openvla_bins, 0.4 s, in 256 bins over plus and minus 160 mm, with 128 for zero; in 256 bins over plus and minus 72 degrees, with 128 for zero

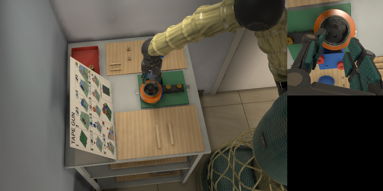R 35 -76 1308, 0 46 89, -95 -27 14, 44. Base. Camera 1286, -1 -46 -89

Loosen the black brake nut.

129 132 124 128 127 126 100 128 128 128
